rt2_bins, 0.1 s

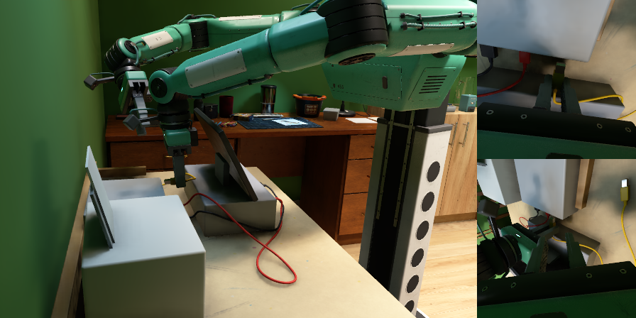R 672 -184 174, 2 69 -72, -3 -72 -69, 28. L 636 -59 74, -7 3 -100, -31 -95 -1, 14. Camera 988 694 372, -53 -80 -28, -84 55 4

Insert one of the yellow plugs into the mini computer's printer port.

0 128 128 128 128 128 128 191 128 128 121 128 128 128 255
